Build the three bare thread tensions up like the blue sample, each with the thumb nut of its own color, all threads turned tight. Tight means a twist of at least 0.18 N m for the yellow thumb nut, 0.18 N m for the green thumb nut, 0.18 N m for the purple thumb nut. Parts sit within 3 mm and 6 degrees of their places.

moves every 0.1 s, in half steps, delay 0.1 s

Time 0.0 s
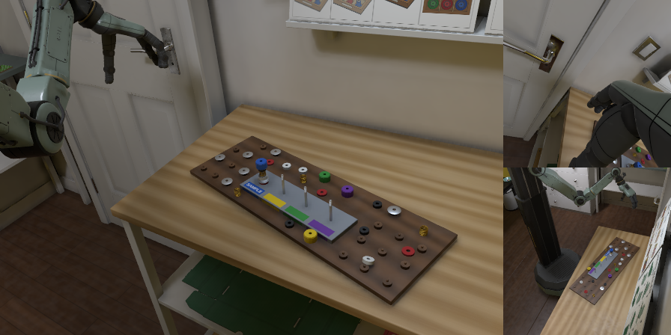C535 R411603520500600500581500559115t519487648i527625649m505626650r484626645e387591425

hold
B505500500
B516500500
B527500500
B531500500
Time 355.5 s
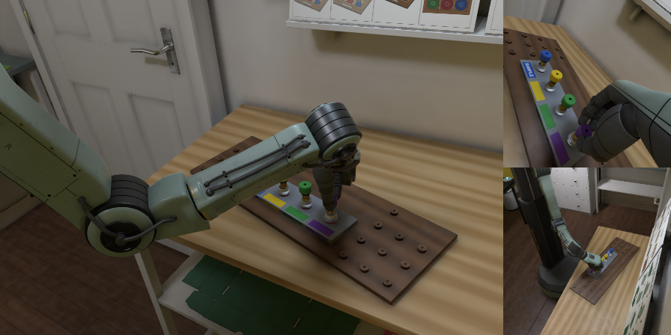C535 R522647425499600500532500595017t518538648i531574650m507575649r486550571e438605375

R500500500499572498500m500487495
R500500500499568498500r500501498
R502500499502566499500
R502500499502564499500
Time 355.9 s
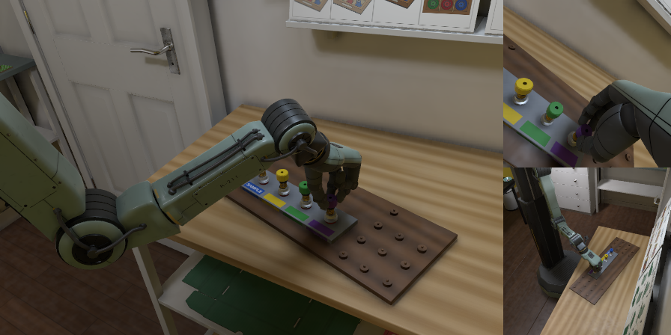C535 R522647425500600500580500560018t518538648i531574650m508575649r486551568e423611375

R500500500500564500500
R502500499498564501500
R502500499497564499500
R502500499499564498500
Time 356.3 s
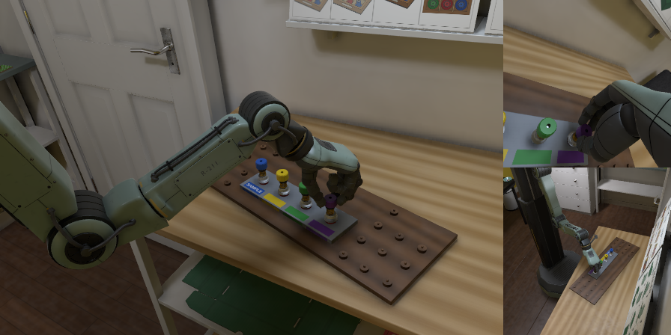C535 R522647425499600501597500522018t518538648i531574650m508575649r486551567e419612377

R501500497500566500500
R501500497498568501500
R501500497498570501500
R501500497498574501500
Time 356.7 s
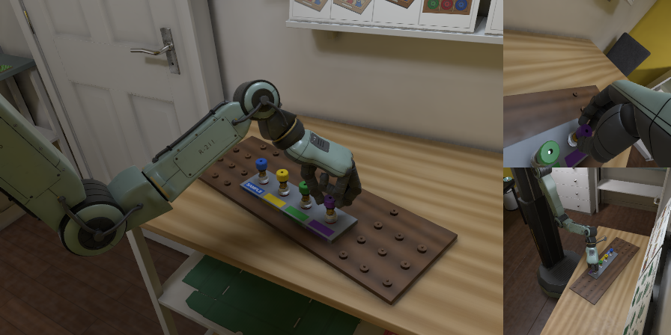C535 R522647426500600500596500473017t517538648i531573649m508575649r486551567e421611382

R501500497498578501500t508528490m499486494r500501500
R499500496498572501500
R499500496499564503500
R498500497499552503500t511528490
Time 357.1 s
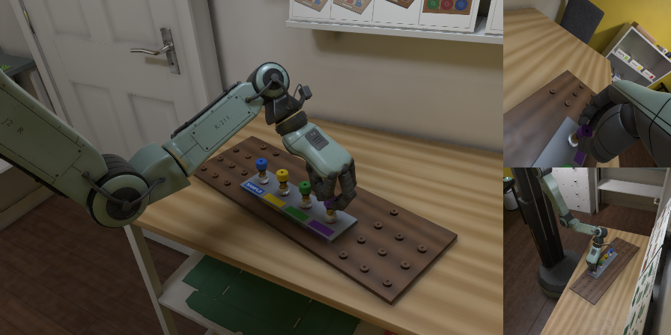C535 R522647426501600500568500427017t515538648i531572649m508575650r486552567e429606392

R497500495498538501500
R497500495498522501500
hold
Rt513528490
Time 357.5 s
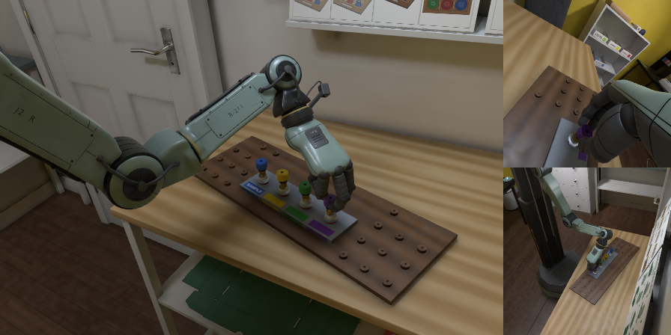C535 R523647426501600499550499413017t514538648i531572649m508576650r486552567e435601398

R497500495501502502500
Rt511523493i498490497m499488495
Rt504509498i499496499m500495498
Rt500499500i500501500m500501500
hold
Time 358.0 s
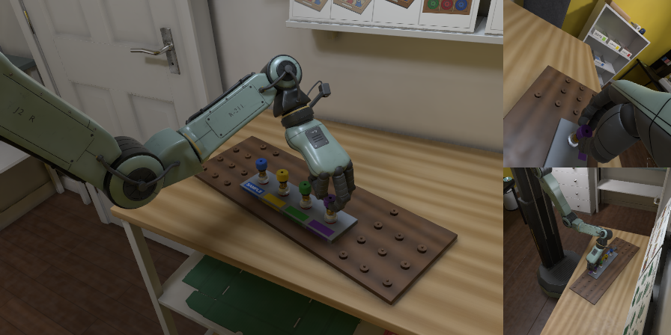C535 R523646425501600500549499413018t514537648i531572649m508576650r486552567e436601398

Rt501500500i500501500m500501500
Rt501500500i500501500m500501500
Rt500499500i499502500m500503500
Rt502494500i499507500m500506500r500499503
Rt504492500i499510500m500506500r500499506
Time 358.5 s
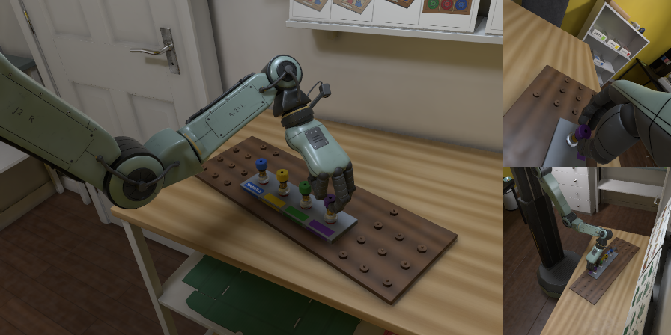C535 R522647425500600500549500413024t514534648i531576650m508579650r486552568e436601398

Rt504495500r500499506
Rt503499500i500503500r500499506
Rr500498505
Rr500498505
